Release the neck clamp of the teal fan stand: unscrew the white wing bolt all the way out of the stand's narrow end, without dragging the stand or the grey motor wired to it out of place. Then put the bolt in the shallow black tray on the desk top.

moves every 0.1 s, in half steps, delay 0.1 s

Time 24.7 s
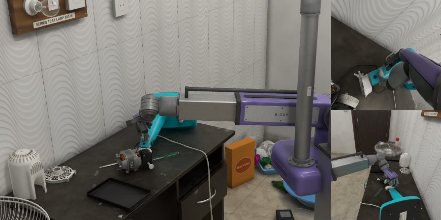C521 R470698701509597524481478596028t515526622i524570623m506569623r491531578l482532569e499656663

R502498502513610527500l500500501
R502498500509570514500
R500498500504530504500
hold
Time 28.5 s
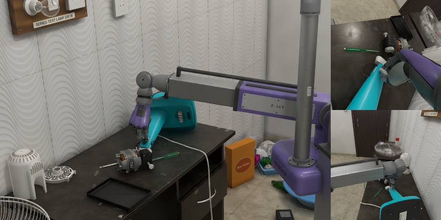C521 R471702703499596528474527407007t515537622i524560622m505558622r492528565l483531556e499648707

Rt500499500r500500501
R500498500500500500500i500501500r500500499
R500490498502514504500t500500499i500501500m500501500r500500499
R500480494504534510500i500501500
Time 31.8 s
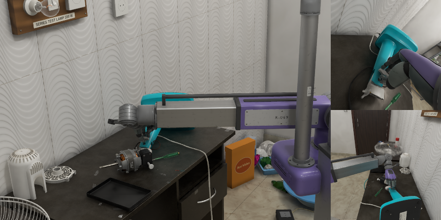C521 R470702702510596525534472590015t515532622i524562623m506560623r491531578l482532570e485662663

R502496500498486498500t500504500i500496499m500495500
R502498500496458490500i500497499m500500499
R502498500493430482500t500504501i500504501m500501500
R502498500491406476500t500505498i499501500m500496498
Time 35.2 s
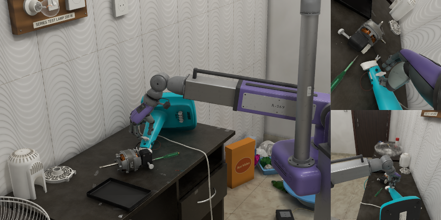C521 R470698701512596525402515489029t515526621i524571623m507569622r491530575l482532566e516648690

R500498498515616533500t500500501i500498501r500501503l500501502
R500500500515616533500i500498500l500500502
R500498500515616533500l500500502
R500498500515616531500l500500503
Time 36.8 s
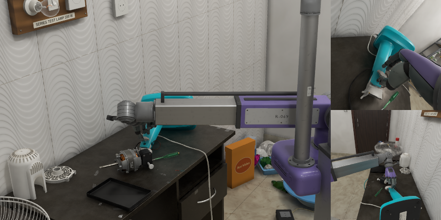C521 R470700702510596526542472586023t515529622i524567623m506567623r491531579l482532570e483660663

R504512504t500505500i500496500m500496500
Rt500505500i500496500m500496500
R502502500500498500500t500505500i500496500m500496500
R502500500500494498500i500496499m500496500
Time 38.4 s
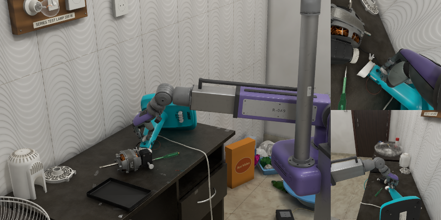C521 R471702702511596526401510505006t516537621i524561623m504557622r491529572l484530561e518652686

R502498502487386471500
R502496502485386471500r500499496
R502496502487386471500t502527486r500500496l500500498
R502496500493388480500
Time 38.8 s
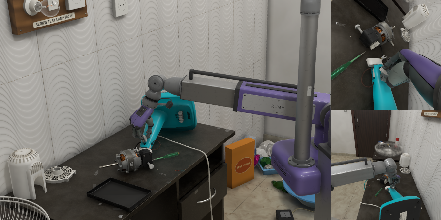C521 R471702702509596527433526431006t516537621i523561622m504557622r492528568l484531558e507649703

R504496500498396492500r500500496
R504496500500434500500
hold
hold
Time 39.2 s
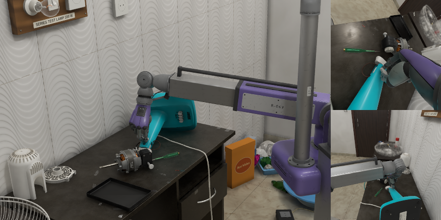C521 R471702702498596529474527407006t515537621i523561622m504557623r492528566l484531556e500648707

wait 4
R502496498
hold
hold
R502496498500498500500t501514494i499493498m501492496
Rt500501500i500501500m500501500r500500501
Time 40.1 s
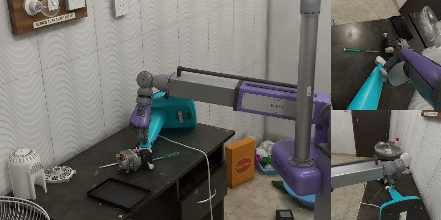C521 R471702702499596528474527407007t515537621i523561622m504557623r492528566l484531556e500648707

Rt500499500r500500501
R500494498500504502500i500501500r500500499
R500486496502522506500t500500499m500501500r500500499
R498476494504548510500t500500499i500501500
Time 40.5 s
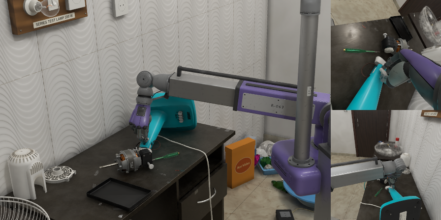C521 R471701702499596529468527409011t515534622i523562622m504559623r492528566l484531557e501647706

R498478494502578510500t500496499i500505500m499505500r500501500
R496488498498602510500t500491500i500509500m501509500r500500503l499500505
R498496500499614518500t500492501l500499507
R500498500507618526500i501505501m502506500r500502506l499501509
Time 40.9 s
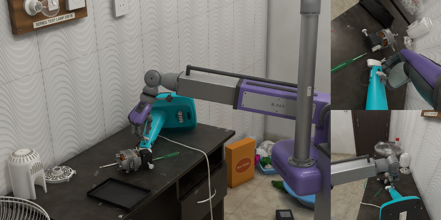C521 R470698701510596526417523449025t515528621i523570622m504567623r492528569l483530560e510646698

R502498498511618530500i501501501r500502506
R502498500513616533500i501499500m501501500l500501504
R502498500515614533500i500498500r499501503l500501502
R500498500515614533500m501500500r499501503l500501502
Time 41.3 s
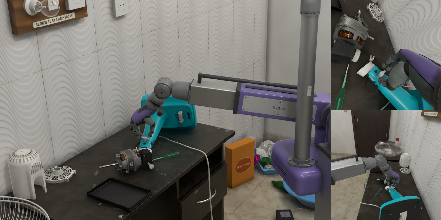C521 R470698701511596524405504530028t515526622i524570623m506569623r492530575l483531566e517650680

R500498500515618533500i500499500l499501504
R500498500515618533500l500501502
R500498500515616531500r500500501l500501502
R500498502515616529500l500501502
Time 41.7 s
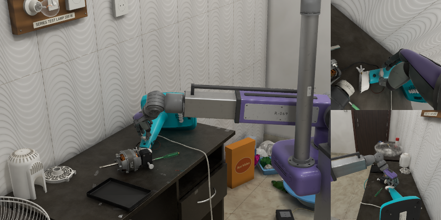C521 R470698701509597524460481590028t515526622i524569623m506569623r491531578l482532569e506655665

R502498502515618529500
R502498502513610527500l500500501
R502498500509570516500l500500501
R502498500504528504500
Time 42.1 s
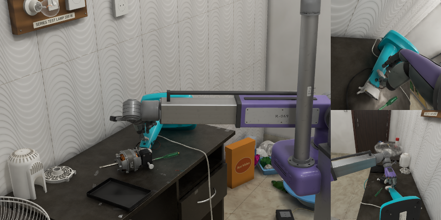C521 R470698701509596526532473591028t515526622i524569623m506569623r491531578l482533570e486658662

hold
hold
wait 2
R502500502
R502500504
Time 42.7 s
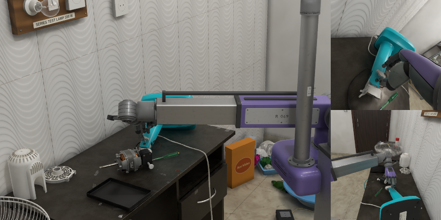C521 R470698701510596526534472590028t515526622i524569623m506569623r491531578l482532570e485658662

hold
hold
hold
R502508502502512504500t500504500i500496500m500496500
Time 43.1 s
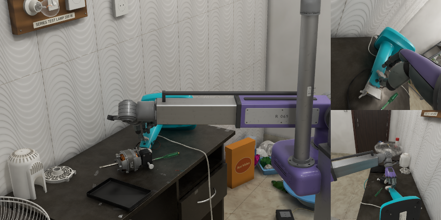C521 R470698701510596526534472590028t515526622i524569623m506569623r491531579l482532570e485658662

R502518504502524506500t500505500i500495500m500495500
R500518506502520504500t500505500i500494500m500494500
R502512506t500505500i500494499m500494500
Rt500504500i500495499m500494500
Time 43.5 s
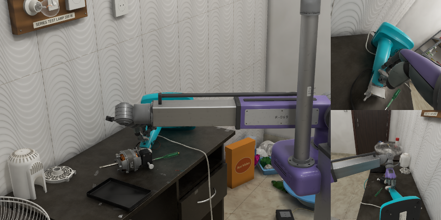C521 R470701702510596526546472585016t515532622i524563623m506563623r491531579l482532570e481661664

R502500500498498500500t500504500i500496499m500494500
R500500500498494500500t500504500m500494500
R502498500498484496500t500504500m500499500
R502498500496452488500t501505498i499502500m500496498
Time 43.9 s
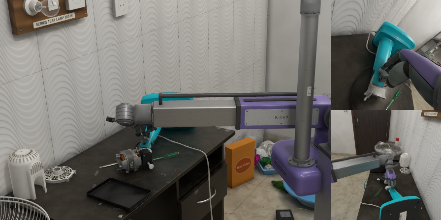C521 R470702702510596525541473587010t515534623i524560622m507558624r491531579l482532570e483661663

R502500500491418478500t502516493i499496499m499491495r500499496l501499498
R502498500489396474500t503526487i498489497m499485492l502499496
R502498502489390472500t503528485i498486496m499484492
R502498502489386472500i498485496r500499496l502500496
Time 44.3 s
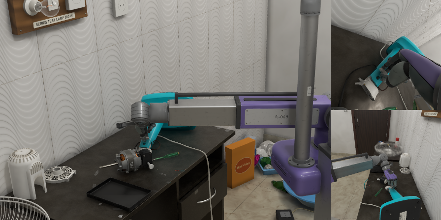C521 R470702702511596525473479594007t517537621i523560622m508557623r491530576l483531567e501659664

R502498500489384472500t502528486i498487496m497484492r500499496l501499496
R502498498487384471500r500499496
R502498498487386471500r500499496l501499496
R504498500487388473500r500499496l501500496
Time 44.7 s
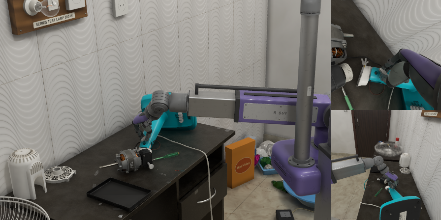C521 R470702702512596526410499544007t516536622i524558622m509557623r491529572l483530562e516654677

R504498500487388473500
R502498500487386471500i498489496m496483491r500499496l500500498
R502498500485384469500r500500496l500500498
R502498502485386469500
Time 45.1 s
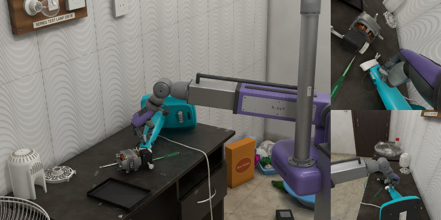C521 R471702702511596527409520464005t516536622i524558622m502555622r492528568l483530558e514650695

R502496504487386471500t503529485m503487494r500500496
R504496502493388482500
R506496502498398494500
R506498502500434498500t502528486i497488496m503486493r500501497
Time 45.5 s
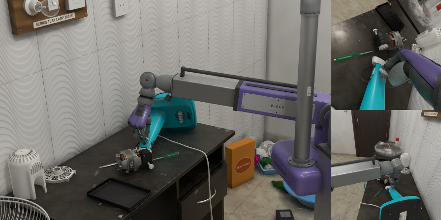C521 R471702702502596528463527411006t515537621i524559622m502556623r492528566l483531557e501648706

R502498502
hold
Rt500524488i498488496m501486492
Rt499518492i499491497m501489494
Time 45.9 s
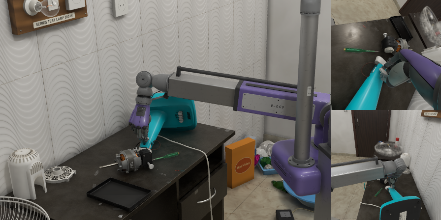C521 R471702702499596528474527407006t516537621i523560622m505557623r492529565l483531557e499648707

Rt499509496i499495498m501494497r500500499l501500500
R502498500500498500500t501500500i499500500m499500500r500500501l501500500
Rt500499500i499500500r500500501l500500501
Ri500501500m499500500r499500500l500500501
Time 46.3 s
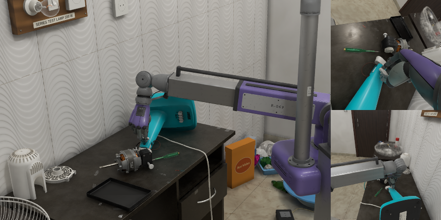C521 R471702702499596528475527407009t516535622i523561622m505558624r492529565l483531556e499648707

R502490498502514504500m500501500r500500499
R500480496504534510500t500499500i500501500
R498476494502562512500t500495499i500505500m500505499r501500500
R496484496498592508500t499491500i500509501m500510499r500501506l500499505
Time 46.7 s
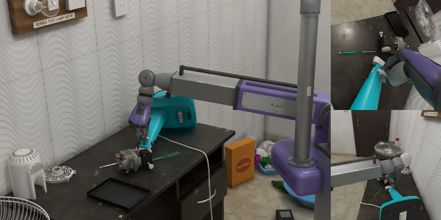C521 R470699702501595530452527416012t516534621i523563622m504560624r492529565l483531557e504646704

R496492498498610512500i500509500m501510499l500501508
R498496500503614522500m501506500l500500506
R502498498509616530500i500501500m501501500r499501503l499502509
R502498498513616533500i501499500m501500500r499501503
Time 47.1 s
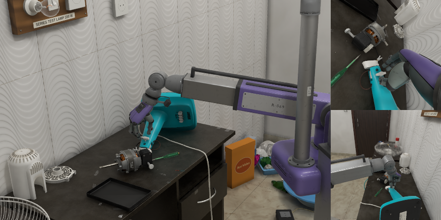C521 R470698701511596525404517478029t515526622i523571623m505570623r492530572l483531564e515647693

R500498498515616533500i501498501r499501503
R500498498515616533500i500498500r500501503
R500498500515614533500i500499500r500501502l501501502
R500498500515616533500r500500502
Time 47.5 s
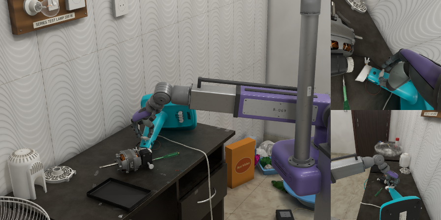C521 R470698701511597524419494558028t515526622i524569623m506570623r491531577l482532569e515652673

R500498500515616531500
R500498500515618531500
R502498502515618529500
R502498500513618529500l500500501
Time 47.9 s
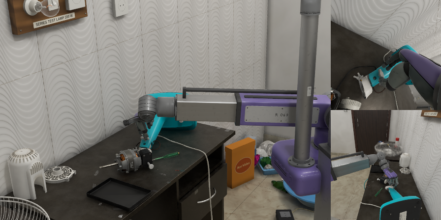C521 R470698701509597525491476597028t515526622i524569623m506570623r491531578l482532570e497657662

R500498500511592522500
R500498500508550510500
hold
hold
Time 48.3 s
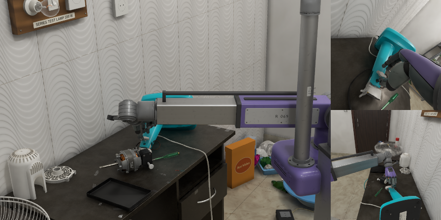C521 R470698701509596526534472590028t515526622i524569623m506570623r491531578l482532570e485658662

hold
R502508502498498498500t500503500i500497500m500496500
R504518504498496498500t500504500i500496500m500495500
R504518506i500496500m500495500
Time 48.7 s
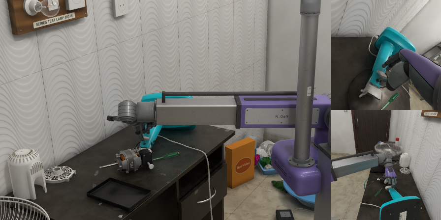C521 R470700702510596525533473590024t515528622i524567623m506567623r491531578l482532570e485659662

R504512504t500504500i500495500m500495500
R502506504i500496500m500495500
R502500502500498500500t500503501i500495500m500495500
R502498500500494498500t500503500i500495499m500495500
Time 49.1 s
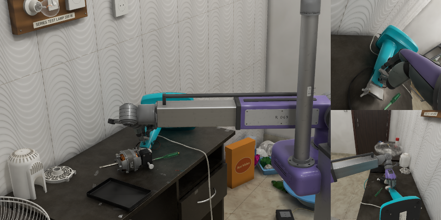C521 R470702702510596525532473591014t515532622i524562623m506561623r491531578l482532570e485661663

R502498500498484496500t500504500i500495499m500495500
R500498500494456488500t500505500i500495499m500494500
R500498500491424482500t500500499i499500500m500499499
R502500500489402476500t501511496i498495499m500494497r500500498l501500499
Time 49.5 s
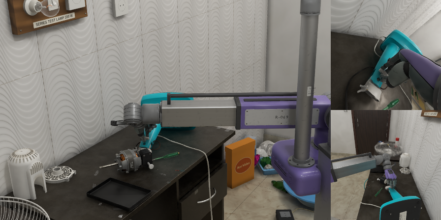C521 R470701702511596525501475597009t515534623i524559622m506558624r491531578l482532570e494660662

R502500500489390472500t503522490i498490497m499488494r500499496l502499497
R502498500489388472500t504530485i497484495m499484492l502499496
R504498498487386473500r500499496l502499496
R504498500487386473500i497484495m498484492r500499496l502499496
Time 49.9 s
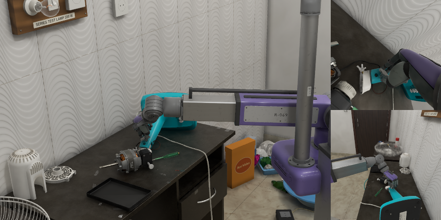C521 R470702702512596525427491568007t516535621i523557622m509557623r492530575l483531566e513656671

R504498500487386471500t503529485r500499496l501499496
R502498500487388471500i498486495r500499496l501499496
R502498500485386471500i498487495m495484491r500499496l501500497
R502498502485386471500r500499496l501500497
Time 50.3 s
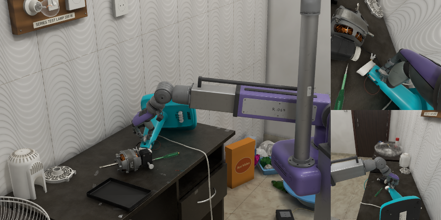C521 R471702702512596526401514494006t515535622i524556622m509556623r492529571l484530562e517651689

R502496502485388473500
R502496502487394475500t504530485i497488496m495483491r500499496l500500498
R502496502489406478500
R502494502493442486500r500500496l500501499
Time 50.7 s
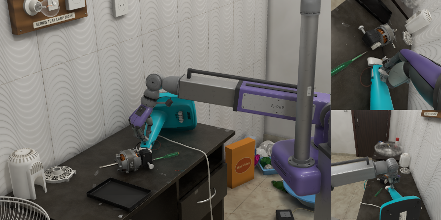C521 R471701702509596527436526428006t515535622i525556622m508557623r492528568l483530559e505648704

R502492502496478494500
R502488500498496500500
R502484498t505530485r500500497l500501499
R502488498
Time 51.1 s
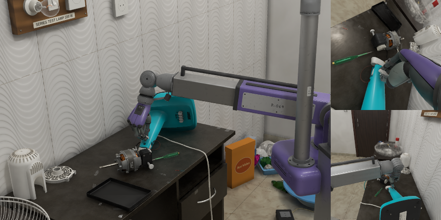C521 R471700702508596526444526421006t515535622i525556622m508557623r492528566l483531557e503646705

hold
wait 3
Rt506530484i497489496r500501498
R500496498
hold
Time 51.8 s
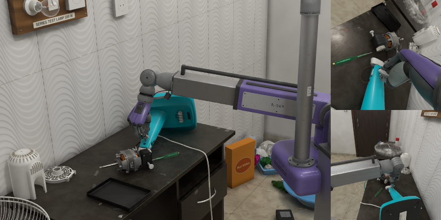C521 R470699702508596526444526421006t515535622i524556622m508557623r492529564l483531556e503646705

hold
hold
R502484498502500504500
R502468494502500510500
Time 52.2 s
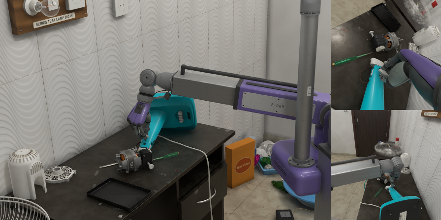C521 R470699701508596526444526421006t515535621i524556622m508556623r492529563l483531556e503645705

R501448482502500512500
R495436468502500510500
R487440433500500506500
R480450399496500502500
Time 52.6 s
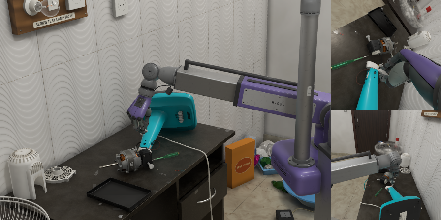C521 R469688696501596527442523422006t515535621i524556622m508556623r492529563l483531556e505636698

R475468381494502496500
R475480377494502492500
R473492373495500486500
R475498375495500484500
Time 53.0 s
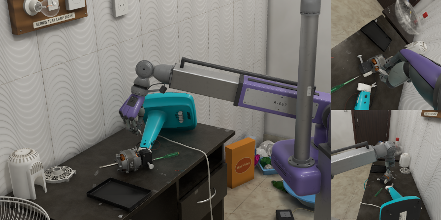C521 R463682671505597524442522421006t515535621i524556622m508556623r492529563l483531556e497632678

R473504373496502488500
R475510375496502494500
R477518375496500498500
R477530381496500500500t506530484m497482490
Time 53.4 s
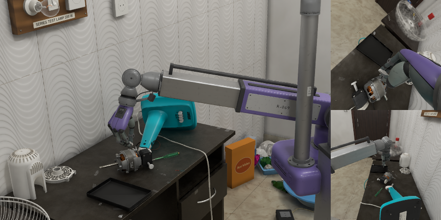C521 R457684645513597522444525421006t515535621i524556622m508556623r492529563l483531556e488633656

R480550393496500500500
R484570413496502498500
R490578446m499484491
R495580474
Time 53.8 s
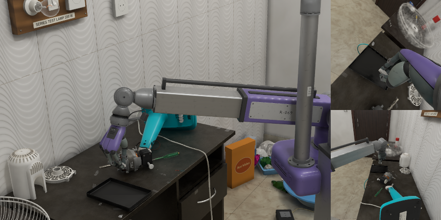C521 R453696624515597520444525421006t516535621i524557622m505555623r492529563l483531556e483645640

R500568492
R502552500m500486492
R502534502
R502518502
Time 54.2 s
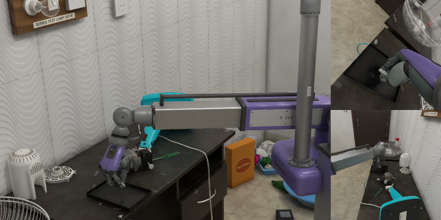C521 R452709622515597519443524421006t516535621i524557622m505555622r492529563l483531556e483655639

R502508502
hold
hold
hold
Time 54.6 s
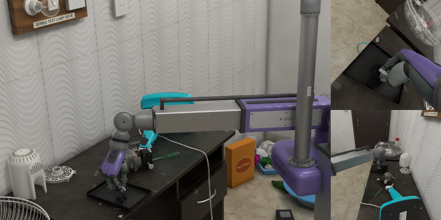C521 R452711622514597519443524421006t516535621i524557622m505555622r492529563l483531556e483657639

hold
hold
R502496502
Rt504530485m500486493
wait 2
Rt502516494i498493498m503493497
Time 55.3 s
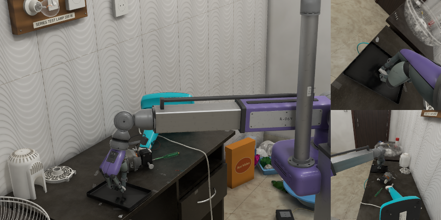C521 R452711622514597519443524421005t516535621i524557622m501553622r492529563l483531556e483656640

Rt500499500i500499500m502502501r500500499
R500496500500502500500i500501500m501504501r500500499
R498496498r499500500
R496496494t501500499i500501500m500502500r499500500
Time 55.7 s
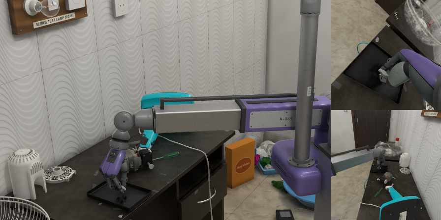C521 R452711622515597519443524422009t516533622i524559622m503555622r492529563l483531556e483656639

R494496492t500499500i500501500m500502500r500500501l500500501
R494494492t500495500i500505501m500506500r500500501l500500502
R496490494t500492500i499510501m501509500r500501505l500500507
R498480496t500491500i499511500m502512500r500501506l500499508
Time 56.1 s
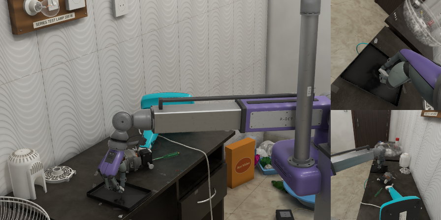C521 R451710620515597519443524422015t516531622i524562623m503560622r492529565l482531557e482655638

R498466498t500490500i499510500m502512500l500500506
R500446500t499490500i500510499m502512500r500500506l501500506
R500430500t499489500i500510499m501512500r499500505l501500505
R502428502t500490500i500510499m501511500r499500505
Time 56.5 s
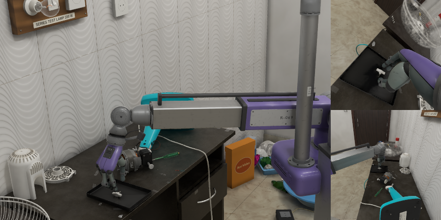C521 R450702619515597519443524422040t515519622i524575623m505575623r492530573l482531565e481647637

R502434502t500494500i500507500r499501503l500501502
R502450502r500501502l500501502
R500464502
R500482502r500501501l500501502
